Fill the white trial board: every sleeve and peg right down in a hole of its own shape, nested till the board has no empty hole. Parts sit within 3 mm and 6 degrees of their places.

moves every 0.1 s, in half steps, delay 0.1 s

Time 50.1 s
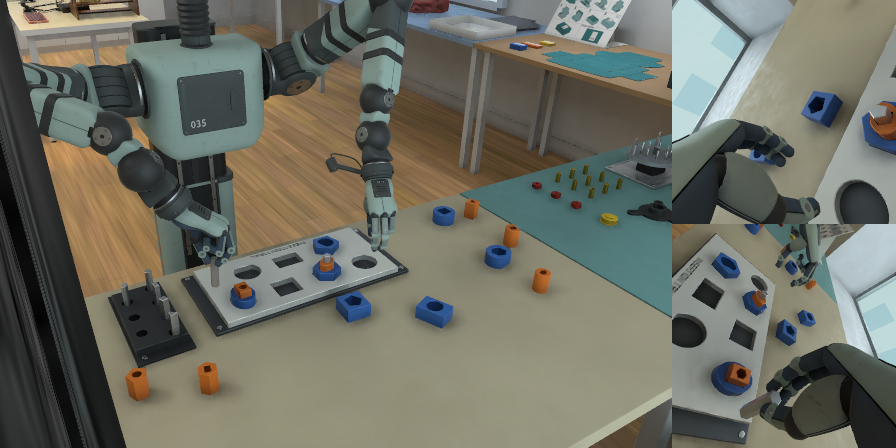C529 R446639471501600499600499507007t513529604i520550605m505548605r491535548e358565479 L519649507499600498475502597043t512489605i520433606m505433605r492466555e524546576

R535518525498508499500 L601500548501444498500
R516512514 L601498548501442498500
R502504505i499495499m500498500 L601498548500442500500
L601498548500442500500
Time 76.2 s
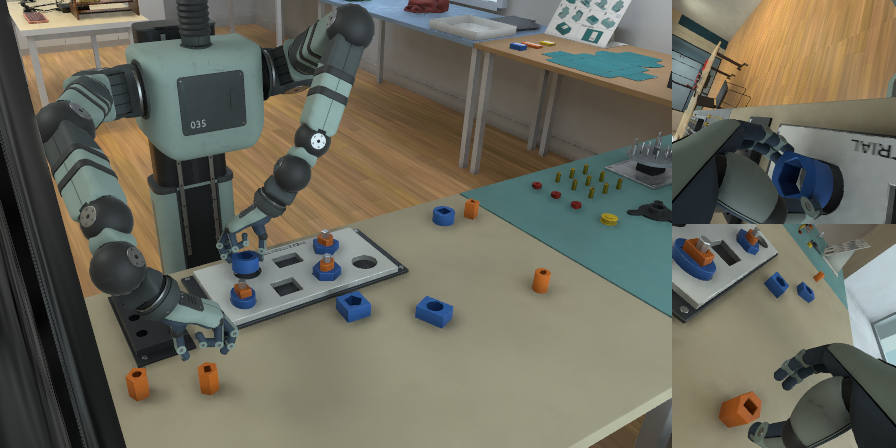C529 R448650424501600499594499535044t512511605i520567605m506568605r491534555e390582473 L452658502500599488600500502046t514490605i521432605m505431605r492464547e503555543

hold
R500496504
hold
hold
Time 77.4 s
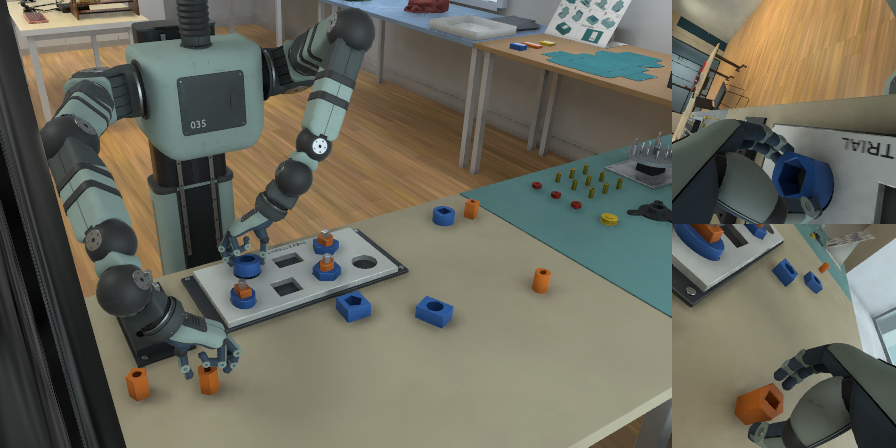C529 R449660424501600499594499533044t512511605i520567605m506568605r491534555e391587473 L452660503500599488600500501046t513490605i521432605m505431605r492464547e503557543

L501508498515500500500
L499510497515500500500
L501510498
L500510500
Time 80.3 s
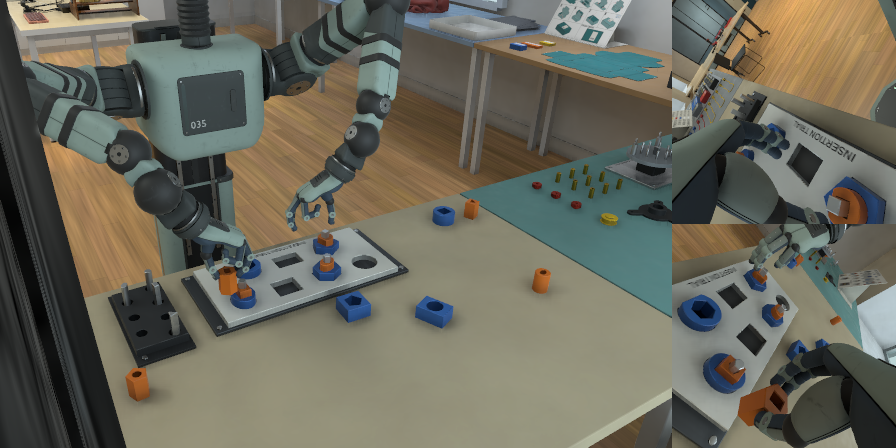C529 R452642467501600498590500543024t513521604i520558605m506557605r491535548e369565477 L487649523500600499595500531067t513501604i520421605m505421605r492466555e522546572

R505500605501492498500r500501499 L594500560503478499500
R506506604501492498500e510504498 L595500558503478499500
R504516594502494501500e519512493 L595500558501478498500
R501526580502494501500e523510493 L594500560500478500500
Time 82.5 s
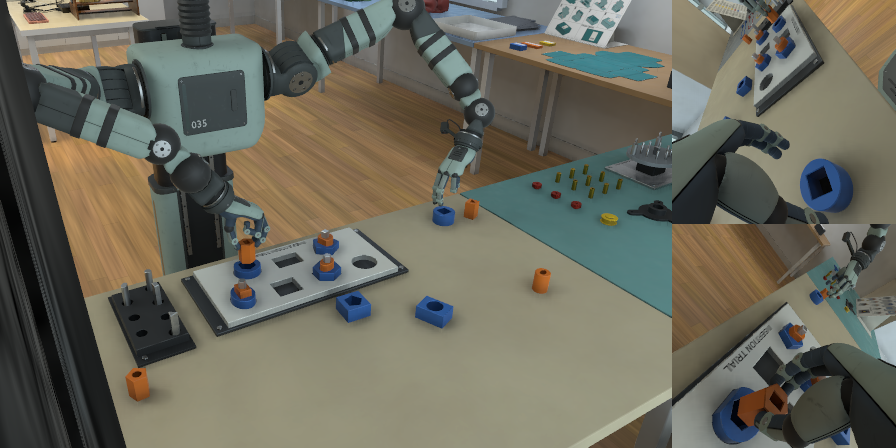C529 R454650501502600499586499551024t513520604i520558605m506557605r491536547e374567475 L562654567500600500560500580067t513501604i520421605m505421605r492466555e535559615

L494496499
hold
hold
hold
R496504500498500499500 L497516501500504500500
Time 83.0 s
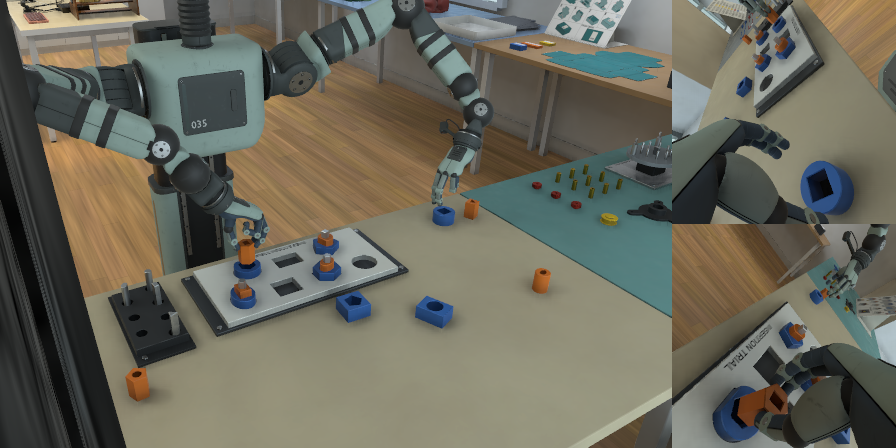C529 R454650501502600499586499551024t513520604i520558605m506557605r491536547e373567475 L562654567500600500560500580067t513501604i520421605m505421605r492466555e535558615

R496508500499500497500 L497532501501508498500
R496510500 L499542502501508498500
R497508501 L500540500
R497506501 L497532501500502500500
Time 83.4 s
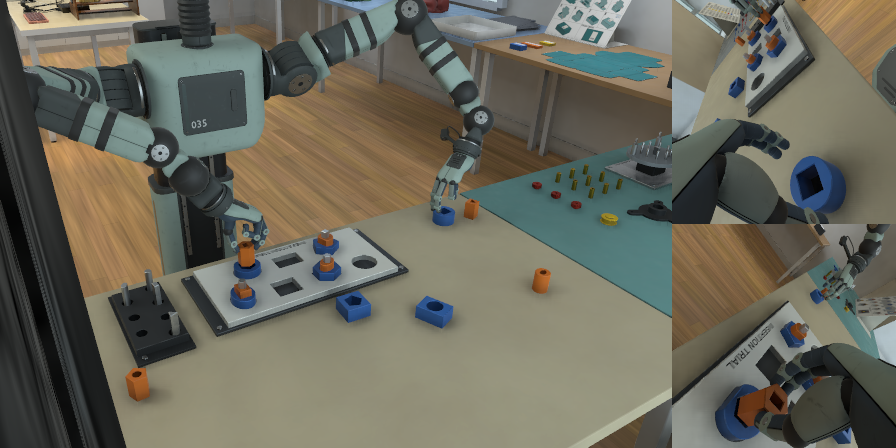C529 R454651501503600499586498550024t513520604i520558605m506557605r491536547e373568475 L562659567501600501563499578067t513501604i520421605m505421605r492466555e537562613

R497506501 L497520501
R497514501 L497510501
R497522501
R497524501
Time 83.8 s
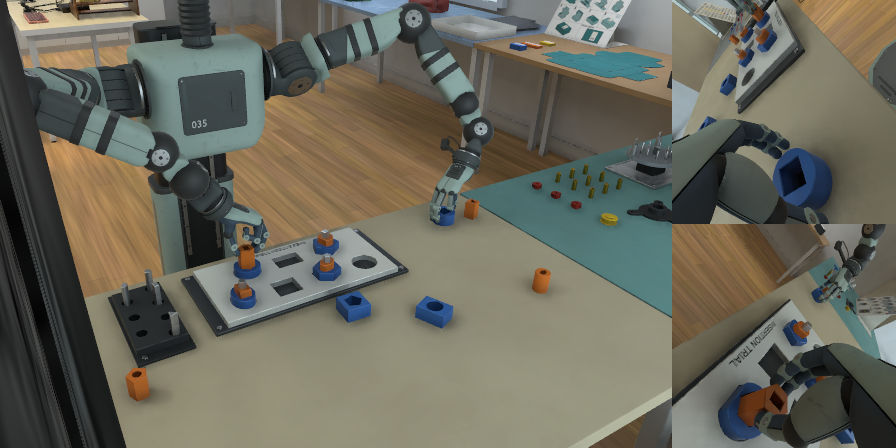C529 R454653501503600499586498551024t513520604i520558605m506557605r491536547e374570475 L562665567500600501564499577067t513501604i520421605m505421605r492466555e539566612

R497524501
R497518501
R497512501
hold
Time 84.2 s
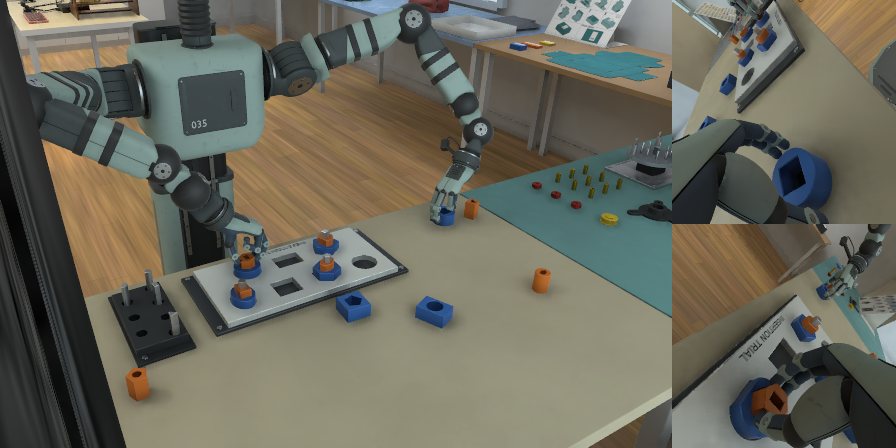C529 R454658501503600499586498551024t513520604i520558605m506557605r491536547e375573474 L562665566501600501564499577067t513501604i520421605m505421605r492466555e539566612

hold
Rt501509498
hold
Rt501506499i499497500m500496499 Lt500497500i500502500m500502500
R498498499t500502500i500499500m500499500 Lt500494500i500506500m500505500
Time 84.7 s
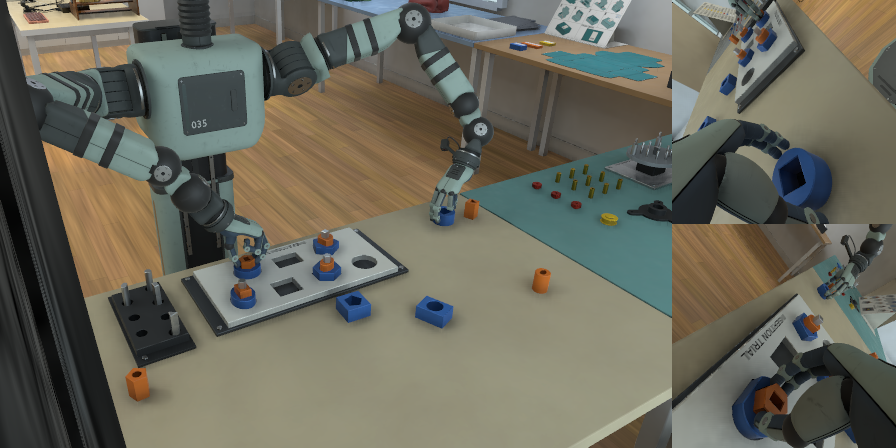C529 R454659501503600499586498551024t513520604i520558605m506557605r491536547e375573474 L562665566501600501564499577067t513501604i520421605m505421605r492466555e539566612

Rt499500500i500500499m500501500 Lt500491500i500509500m500508500
R497498501t500499500i500501500 Lt500490500i500510500m500510500
R497498501m500501500 Lt500489500i500510500m500511500
Rt500499500i500501500m500501500 Lt500498500i500501500m500505500
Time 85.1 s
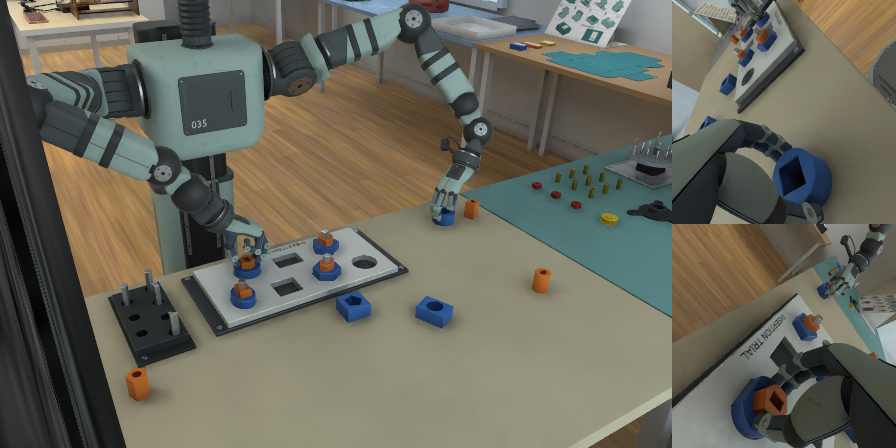C529 R454659501503600499586498551027t513519605i520559605m506559606r491536547e375573474 L562665566501600501564499577050t513492604i520430605m505429605r492466555e539566612

R497496501t500497500i500503500m500503500 Lt501487499i499505500m500504499r500500499
R497494501t500495500i500506500m500506500r500499502 Lt502472495i499512499m500510497r500500497
R497488501t500496500i500505500r500498505 L497494501t503463489i499518497m500515495
R496476498500498500500r500498506 L497480501t503465490m500516495
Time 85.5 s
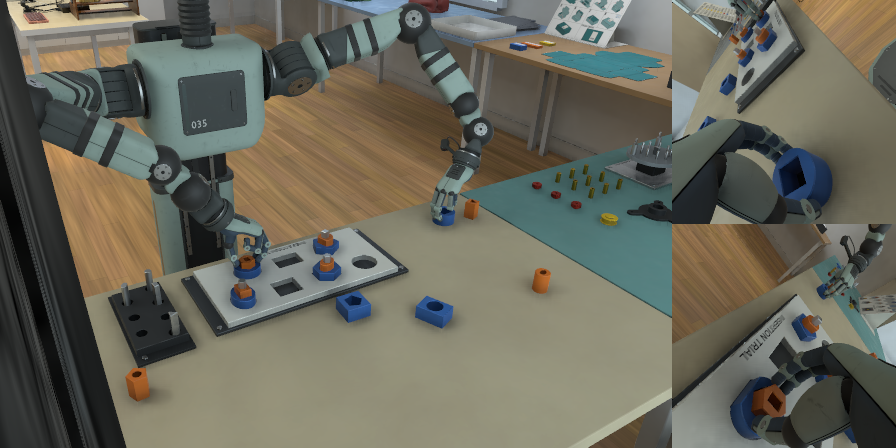C529 R454658501503600499586498550033t513516605i520562605m506562606r491536547e375573474 L562665566501600501564499577046t513490605i520431606m505432605r492466554e539566612

R489464495r500499505 L496464500t503463488i498522495m500519494r500500498
R468460479500496500500r500500504 L490454493498500499500r500500498
R444464459500494500500 L480454482498502499500r500500498
R425476442500492500500r500500502e422496513 L459466460499502497500e488472497
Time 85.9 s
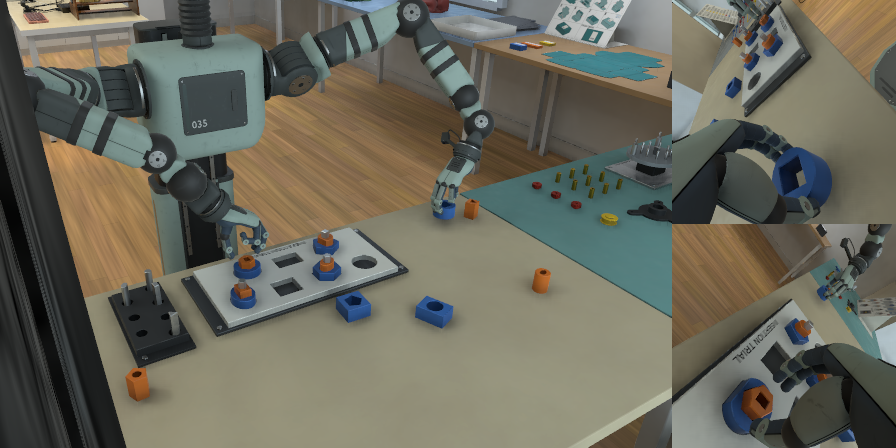C529 R452652499503600499585498552038t513514605i520565605m506565606r491534554e371568475 L562659566501600500564499577044t512489605i521432605m506432605r492466551e537561613

R416488434500492500500e420506517 L440480438497502497500i497520496r500500498
R410496431501492503500e426506519 L429490424497502497500
R410500431501492503500 L426494421497504497500
R415500435499492502500 L424496420495504496500t504463488i498521496r500499498
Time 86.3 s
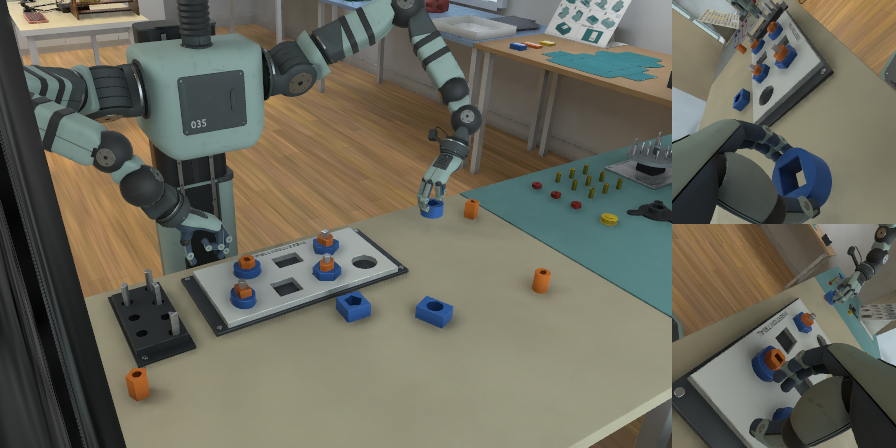C529 R435649486502600499582499557038t513514605i520565605m506565606r491534556e354568479 L551654554503600499565499576044t512489605i520432605m506432605r492466549e535556610

R423500441499492502500 L422498419495502496500
R439498455 L422498419495502496500
R458498468499496502500 L422498419495504496500
R479498484 L424498420495504496500i498520496m499518495r499499500
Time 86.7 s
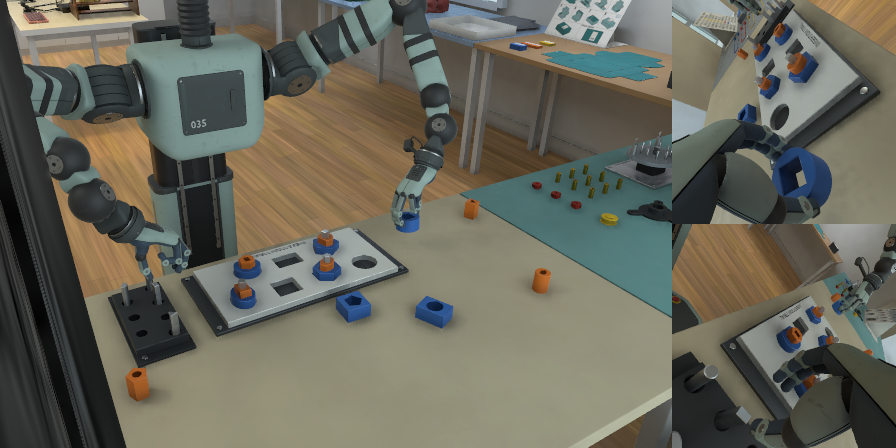C529 R419649474502600499579499561039t513514605i520565605m506565606r491534556e345569483 L535654537506600496567499575044t512489605i520432605m506432605r492465547e534554601

R491500496 L426498421495502496500
L431502425495502496500
L437506435
L451512452496502498500
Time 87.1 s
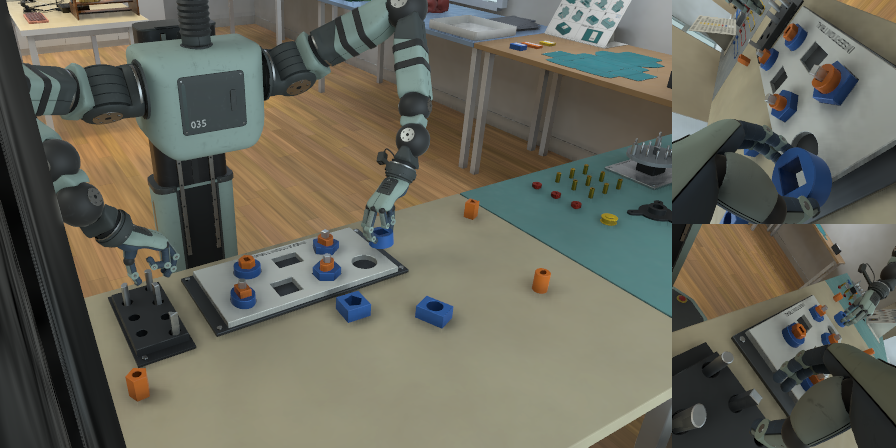C529 R416649472501600499579500562039t513514605i520565605m506565606r491534556e344569484 L519655520509599493568499573044t512489605i521432605m505432605r491464547e533553587

L468516468496502498500
L486512487
L496504498t505464488
hold
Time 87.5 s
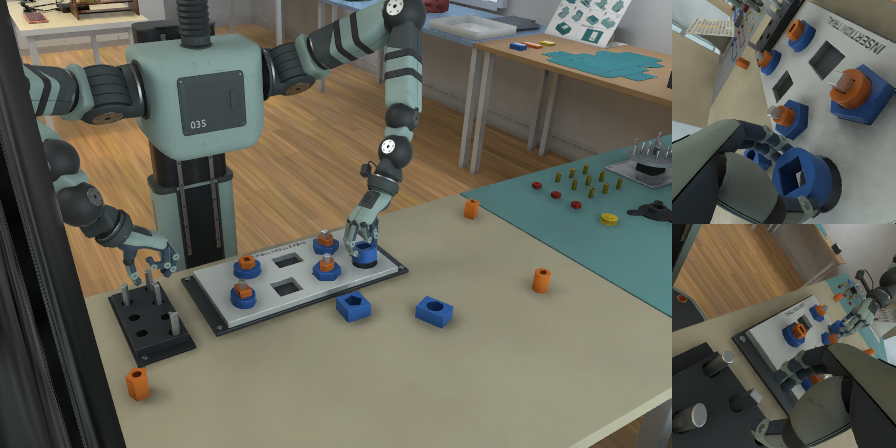C529 R416649472501600499579500562039t513514605i520565605m506565606r491534556e344568484 L511658512510599492569499572044t512489605i521432605m505432605r491464547e531555578

L499498502
hold
hold
L502498501
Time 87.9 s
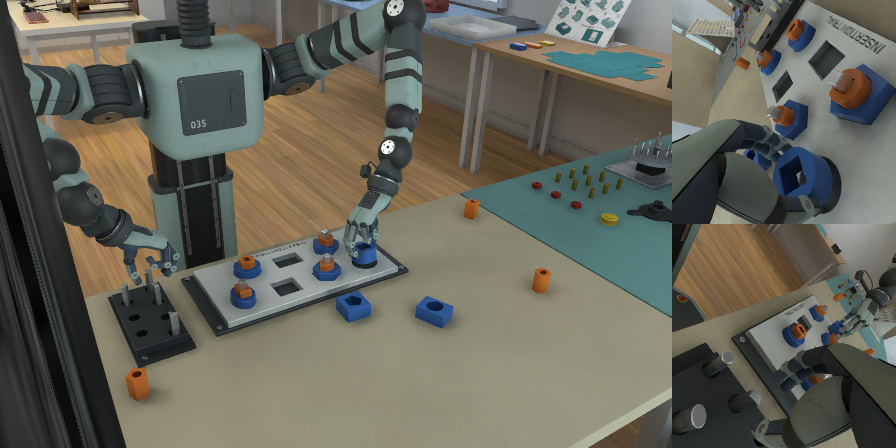C529 R416649472501600499579500562039t513514605i520565605m506565606r491534556e344568484 L511658512509599491569500572044t514489605i521432605m505432605r491464547e531555578

L503500503
hold
Lt502463488i497521496
hold
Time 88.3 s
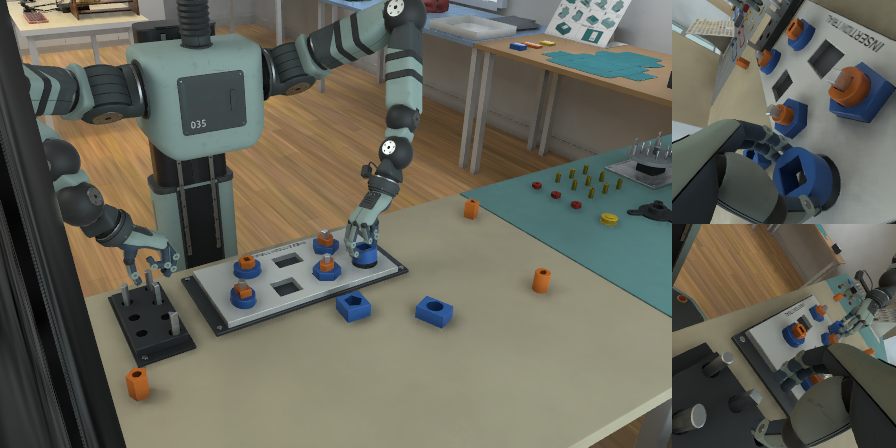C529 R416649472501600499579500562039t513514605i520565605m506565606r491534556e344568484 L512658512509599491569500572044t514489605i520432605m505432605r491464547e531556578

hold
R501510507t500504500i500497501m500496500 L502500501501502498500
R501520513500502500500t500505500i500496501m500494500 L504504502503502499500
R500526515t500505500i500495500m500494500 L503506503502502501500
R498526510t500505500i500494500m500495500 L500508504
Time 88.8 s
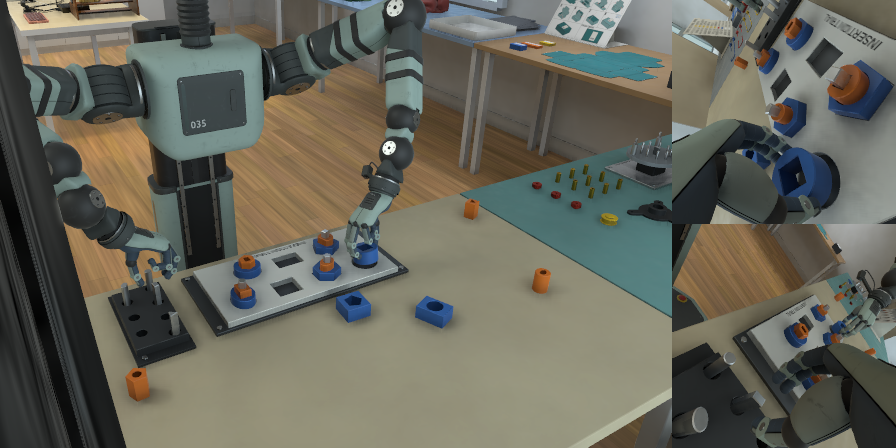C529 R416651473501600499579500561033t513516605i520563606m506562606r491534556e344569483 L512659512510599492570499572044t514489605i519432605m505432605r491464547e531556577

R499520506t500503499i500496499m499497499 L495506506502500501500
R499514502t501512497i499492498m499493497r500500498 L494504508503500503500
Rt500501500i500499500m500499500r500499500 L496502505506500507500
Rt500504500i500497500m500498500r500500499 L502504501508500510500
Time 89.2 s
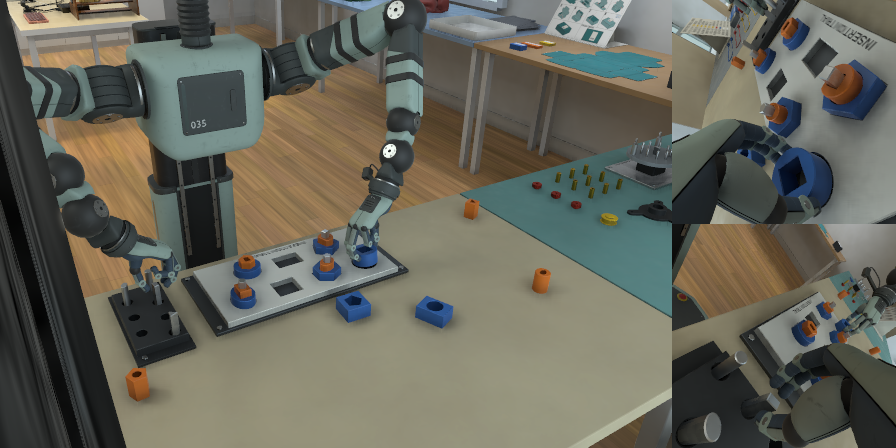C529 R416656474501600499579500561020t513523604i520556605m505556604r491534555e345571482 L512660513509599493570499571044t514489605i519432605m505432605r491464547e532557577

Rt499496501i500503501m500503501r500500501 L505508498512500512500
Ri500502500 L505510498511500509500
L504510500506500505500
L502510501
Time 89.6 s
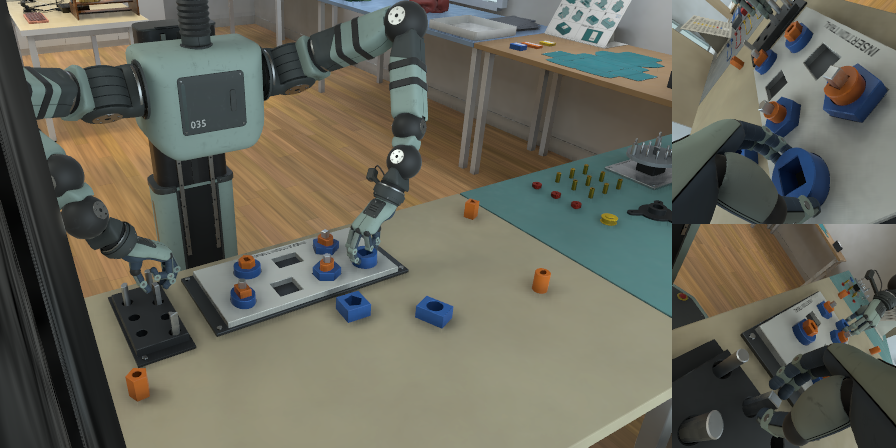C529 R416656474501600499579500561020t513523604i520556605m505556605r491534555e345571482 L512662513501600501570499571044t513489605i519432605m504432605r491464547e532559574

hold
L501502503500500500500
Lt502463488
hold
L501498503
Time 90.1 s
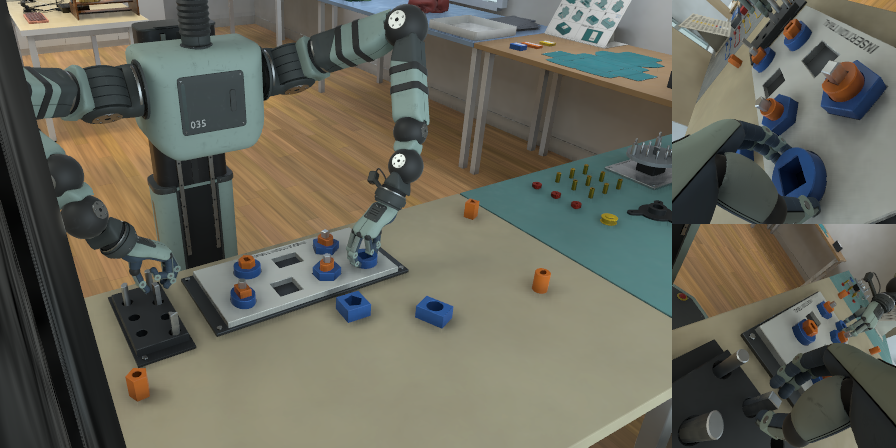C529 R416656474501600499579500561022t513522604i520557605m505557605r491534556e345571482 L512663512500600502570499571044t513489605i519432605m504432605r491464547e532560573

hold
R500498504
R502498505
hold
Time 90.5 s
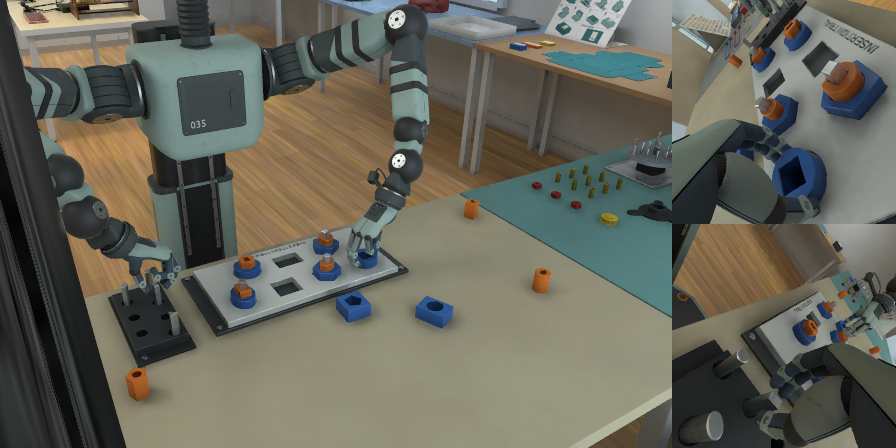C529 R416656474501600499579500561022t513522604i520557605m505557605r491534556e345571482 L512663512500600502570499571044t513489605i519432605m504432605r491464547e532560573

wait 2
R499500502t500503500i500497500m500497500 Lt500480496i499511498m501509498
R499500502500502500500t500505500i500494500m500495500 L501496503t500499500i500501500m500501500
R499500502i500496500 Lt500501500i500499500m500499500
Rt500504500i500495500m500495500
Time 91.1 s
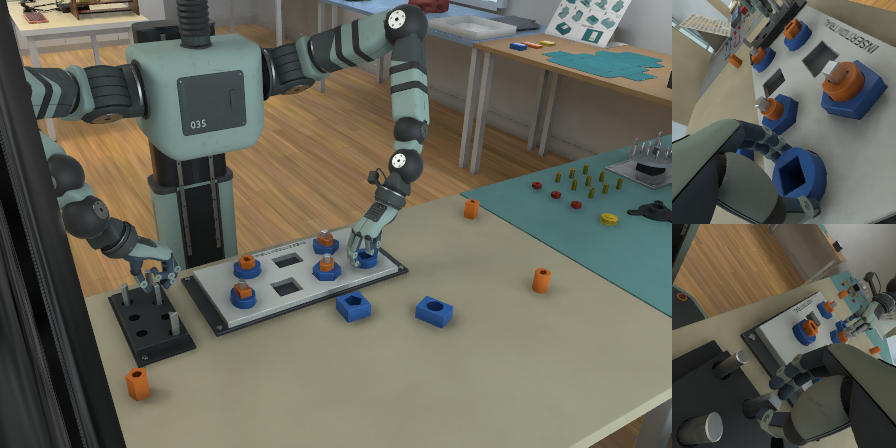C529 R416656474501600499580500561017t513524604i520554605m505554605r491534556e345571482 L512663512500600502570499571046t513489605i520431605m505431605r491464547e532560573

Rt500503500i500496500m500495500 Lt500500499i499500500
Rt500503500i500496500 Lt500501500i500499500m500499500
Rt500499500i500499500m500499500 Lt500505500i500496500m500496500
Rt500504499i500498499m500498499r500500499 Lt500509500i500491500m500491500r500501504
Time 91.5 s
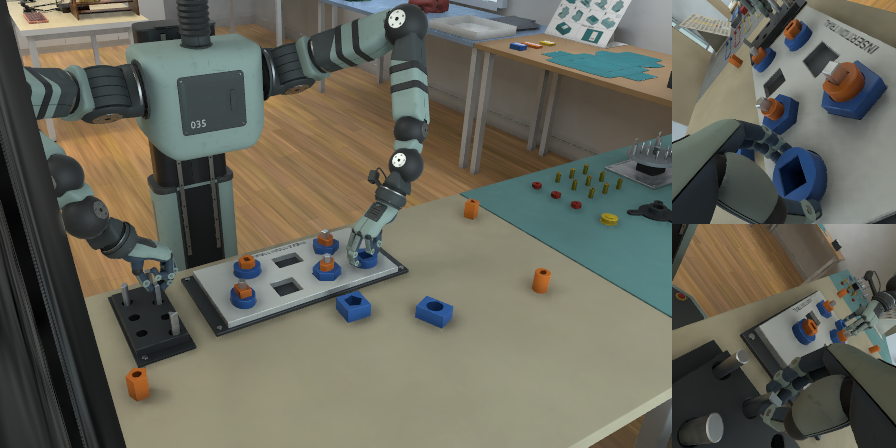C529 R416656474501600499580500560008t513528604i520549605m505549605r491534556e345571482 L512663513500600502570498571050t513491604i519429605m505429605r491464547e532560573

Rt500507498i499497499m500497499r500500497 L499494502t500507500
L499488502t500503500i500496500m501496500r501501505
R499498502m500497499 L499472502i500501500m501501500r501501504e501490513
R499494502i500497499r500500498 L504460506t500499500i500503500r500501504e500480524
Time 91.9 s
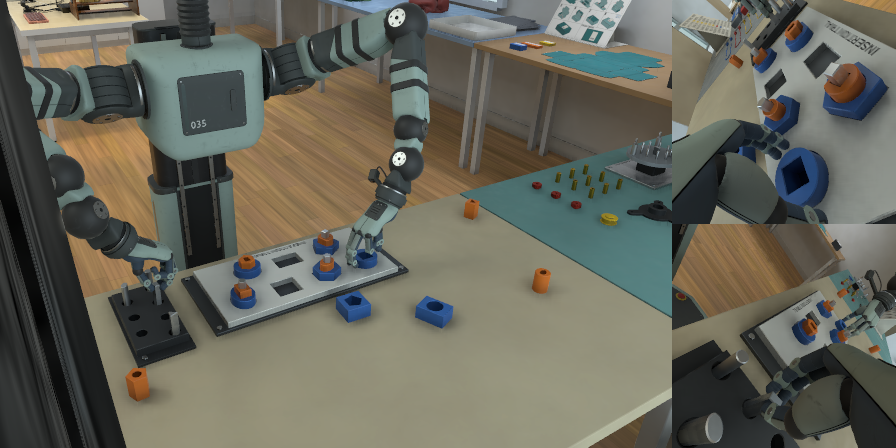C529 R416656474501600499580500560006t513530604i519548605m505548605r491534553e345571482 L512662513500600502570498571065t513499604i520420605m505421605r491465551e532559574

R499482502r500500498 L521452522500498500500m500502500
R500468504r500500498 L538454541499496502500i500502500
R508448510500502500500e491488509 L560466558499496502500t500499500m500501500
R520434518500504500500r500501498e491484509 L574480570500494500500
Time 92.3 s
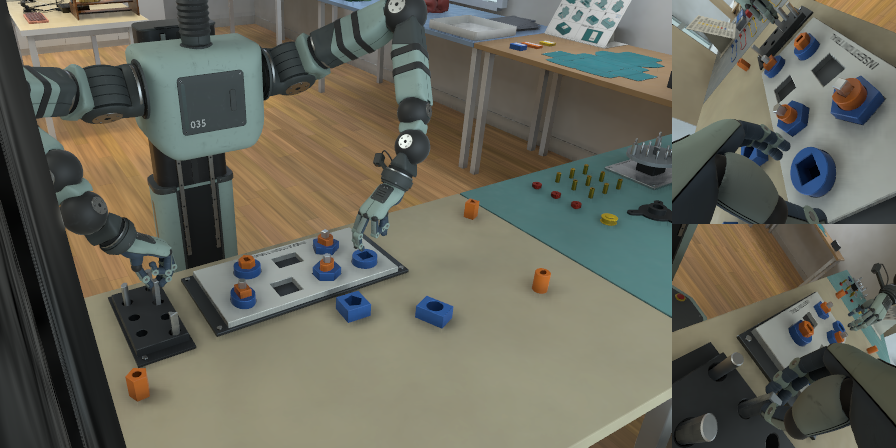C529 R416653474501600499580500560006t513530604i520548605m505548605r491534551e344570483 L517653516500600502569499572062t513498604i519423605m505423605r491466555e532554582

R542440532500506500500 L578492575500494500500
R564454548500506500500 L578498575498496499500
R577476559500506500500 L580502576500496500500
R582490561500508500500 L579502573500494500500
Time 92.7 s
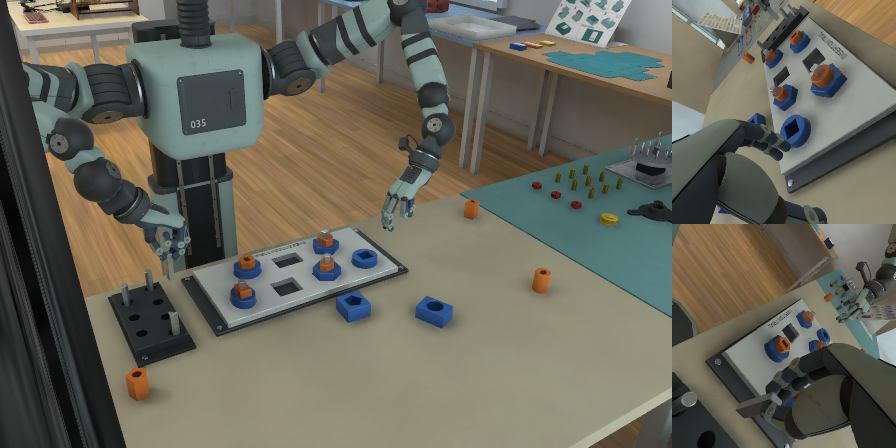C529 R424641480501600499582500557006t513530604i520548605m505548605r491535549e345566484 L533650531500600501566499575061t513498604i519424605m505424605r491466555e534554597

R581498563500508500500 L577500572500494500500
R580498562501506498500 L576500574500496500500
R573502557501506498500e574496483 L576500574501496498500
R565506551501506498500e570502485 L578500575501494498500
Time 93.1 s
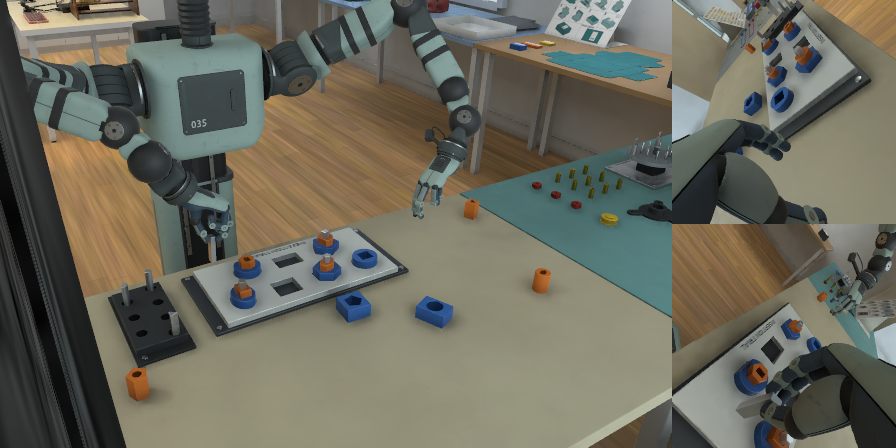C529 R442640493501600499585500553006t513530604i520548605m505548605r491535549e359562480 L550651546500600501564500577061t513498604i519424605m506424605r491466555e535556606

R548510539e558504489 L576498574500494500500
R532510526498504499500e541504492 L575498573500494500500
R514508513e522504495 L570498569
Re505502498 L561500560501496498500
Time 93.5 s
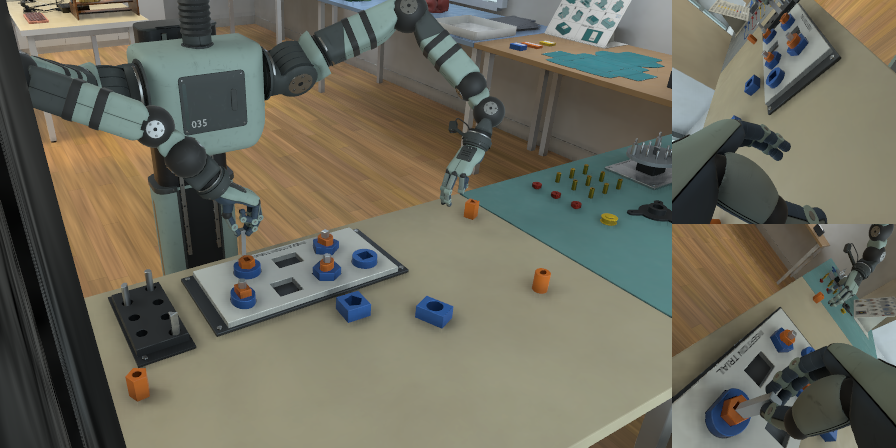C529 R454642501501600499587500550006t513530604i520548605m505548605r491535549e371562477 L567651561500600500560500580061t513498604i519424605m505424605r491466555e536560612

R496500500501500498500 L549498548501496498500
L533498534
L516498518
L504498506
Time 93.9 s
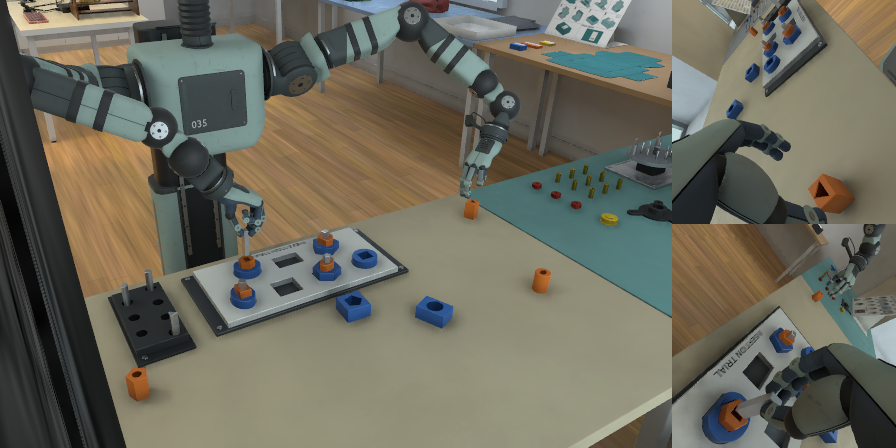C529 R454643501501600499587499549006t513530604i520548605m505548605r491535549e372563477 L579651572500600500558500581061t513498604i519424605m505424605r491466555e538566614

Rt502505498m500496498r500501499
hold
hold
hold
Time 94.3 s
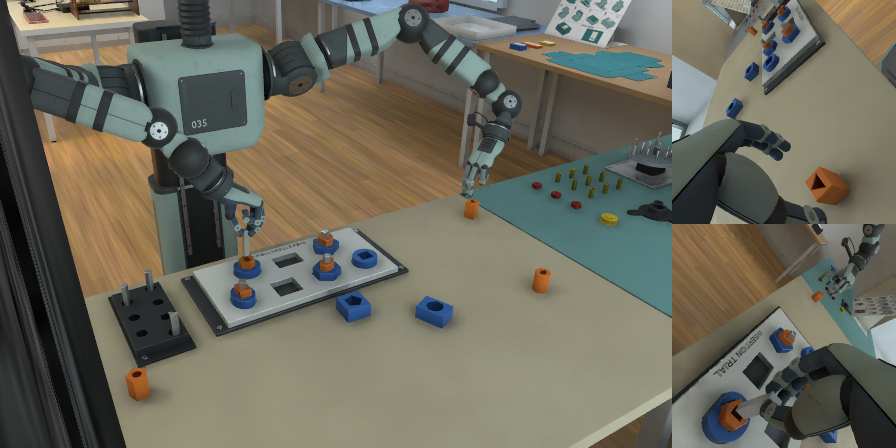C529 R454643501501600499587499549005t513530604i520548605m505547605r491536548e372563477 L579651572500600500558499581061t513498604i519424605m505424605r491466555e538566614

R496498498 L496498500
L494496499
Rt500506499m500498499
hold
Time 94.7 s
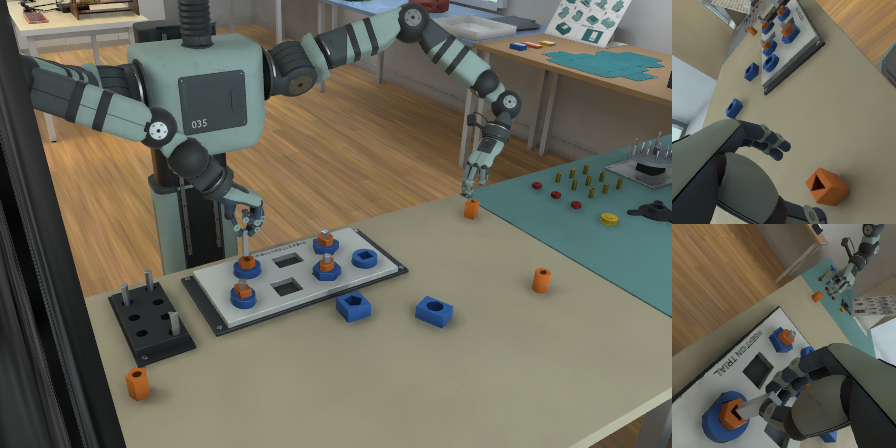C529 R454643501501600499587499550005t514529604i520548605m505547605r491536548e371563477 L579651572500600501558499581061t513498604i519424605m505424605r491466555e538566614

L497498501
hold
Rr500499501
Rm499497499
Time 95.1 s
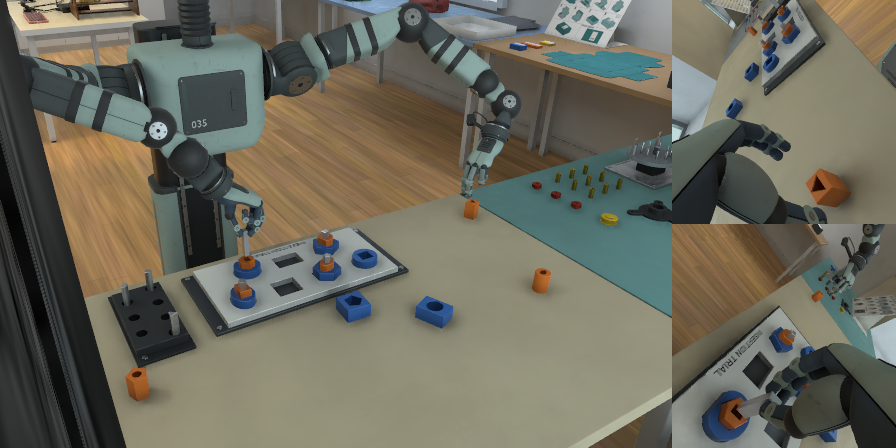C529 R454643501501600499587499549005t513530604i520548605m506548605r491536548e371563477 L579651572500600501558499581061t513498604i519424605m505424605r491466555e538566614

hold
Rr500499501
hold
hold
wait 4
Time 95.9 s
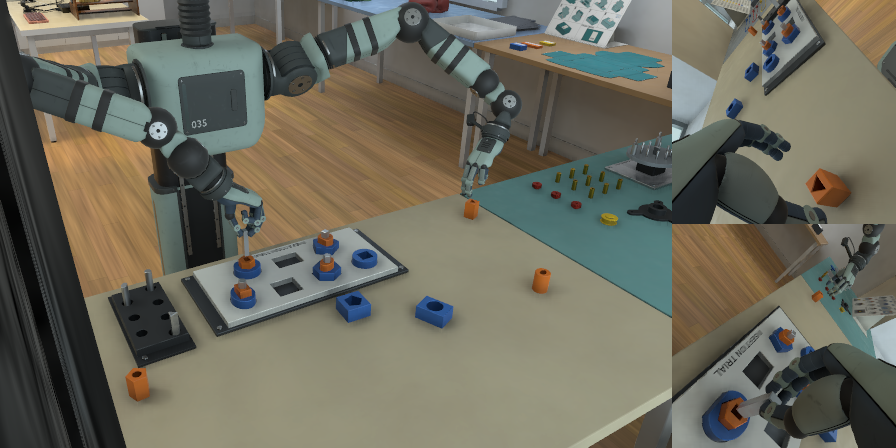C529 R454643501501600499587499550005t513530604i520548605m505548605r491534550e371563477 L579651572500600501558499581061t513498604i519424605m505424605r491466555e538566614

R496504500501496498500 L497514501498498499500t500496500i500503500m500503500
R496510500501494498500 L498530504t500494500i500506500m500507500
R498512499 L498540504500498500500i500509500
R498508499 L499538502t500495500i500504500m500505500
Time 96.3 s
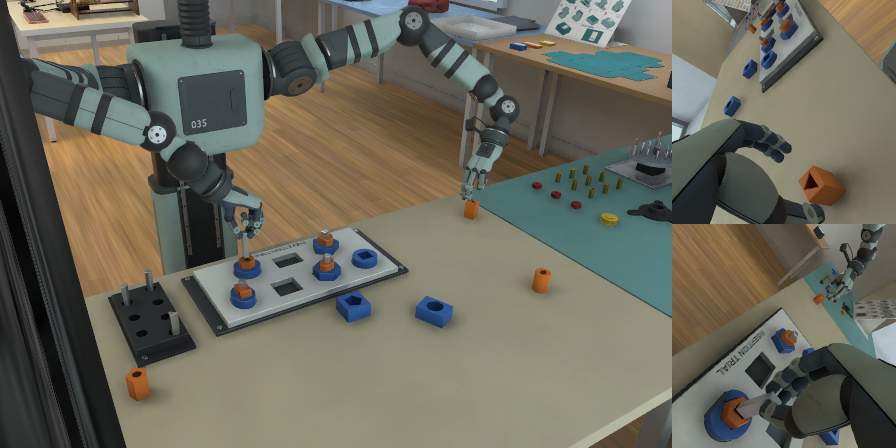C529 R454644501502600499586498552005t513530604i520548605m505548605r491534550e371564477 L579655572501600500558500582053t513493604i519428605m505428605r491466555e539568614

R497506501 L497530501t500495500i500504500m500505500
R497506501 L497518501t500499500i501500500m500501500
R497508501 L496506500t500496500i500503500m500502500r500500499
R497506501 Lt500499500i500501500r501500500
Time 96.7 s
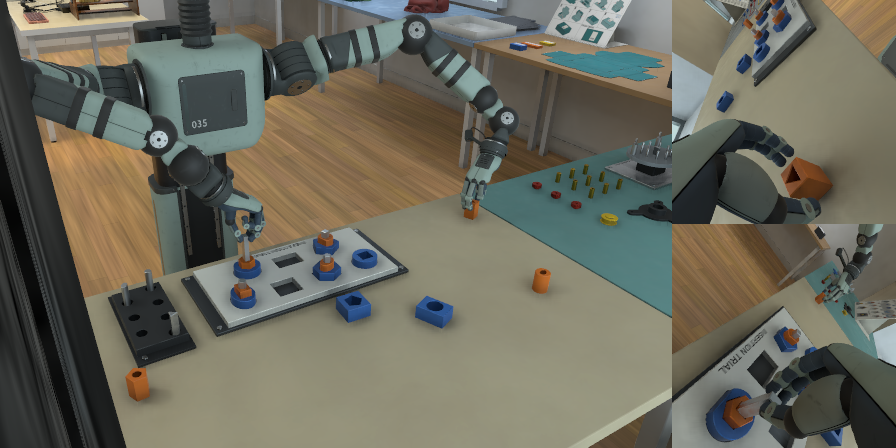C529 R454646501502600499586498552005t513530604i520548605m505548605r491534550e372565476 L580661572500600500557500582044t513490604i520432605m505432606r491466555e540572613

R497504501 L497498503t500498500
Lt500494499i500503499m500504499r500500499
Lt499499500i500501500m500501500r500500501
hold
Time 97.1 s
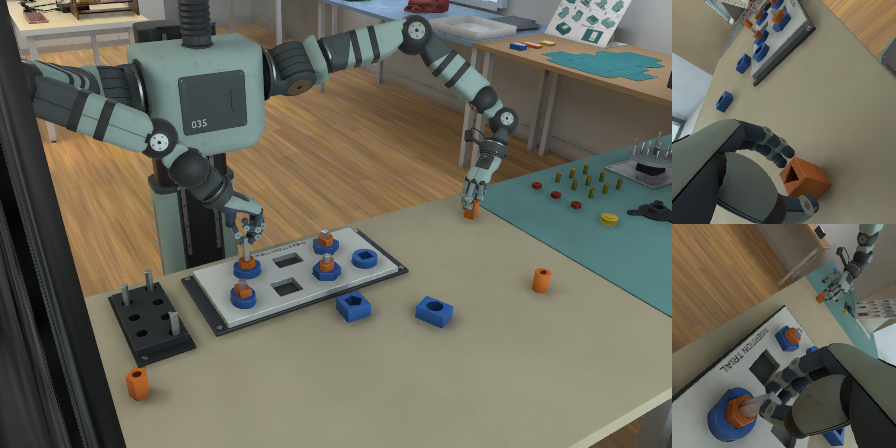C529 R454647501502600499586499552005t513530604i520548605m505548605r491534550e373565476 L579661572500600500557500582037t513485604i520435605m505435605r492466555e540573613

R496500500 Lr500500501
R496508500 Lm500499500
R497520501 Lt500501500
R499526502
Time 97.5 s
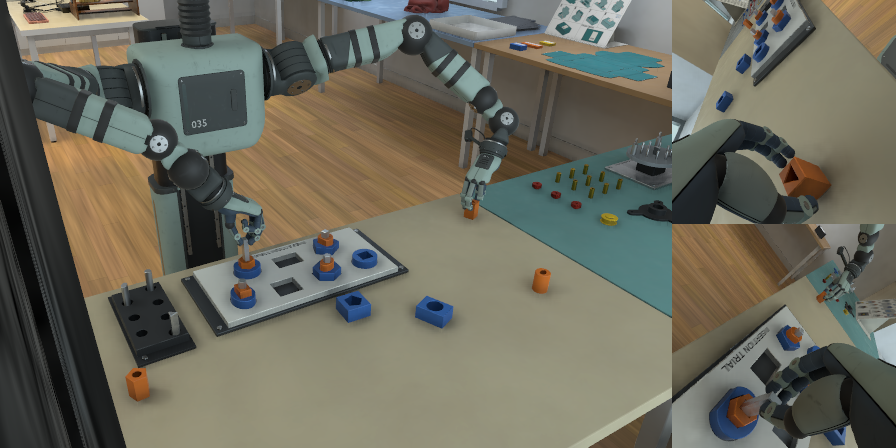C529 R454648501502600499586499552005t513530604i520548605m505548605r491534550e372566476 L579661573500600500557500582040t512487604i520434605m505434605r492466556e540573613

R499524502
R497524501
R496522500
R497518501
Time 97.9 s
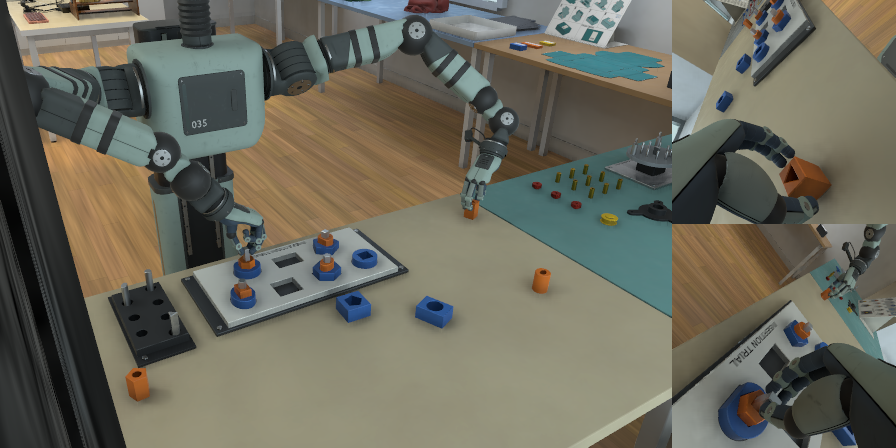C529 R454654501502600499586499552005t513530604i520548605m505548605r491534550e374569475 L579661572500600500557500582040t512487604i520434605m505434605r492466556e540573613

R497512501
hold
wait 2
Rt500503499i500499499m500499499 Lt500496500i500504500m500504500
R497498501t500501500i500499500m500499500 Lt500493500i500507500m500507500
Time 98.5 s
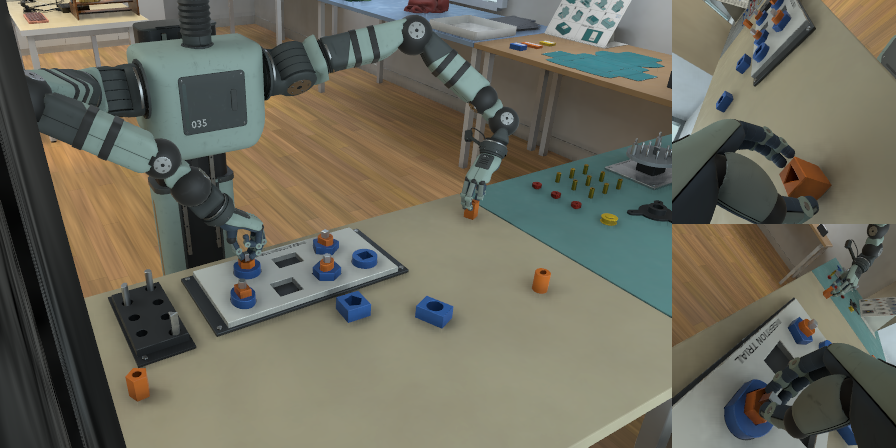C529 R454656501502600499586499552005t513530604i520548605m505547605r491534550e375570474 L579661572500600500557500582040t512487604i520434605m505434605r492466556e540573613

Rt500499500i500501500m500501500 Lt500490500i500505500m500505500
Rt500499500 Lt500496500i500506500m500505500
R497498501t500499500i500501500m500501500 Lt500496500i500505500m500505500
R497496501t500499500i500502500m500502500 Lt500497499i500503499m500502499
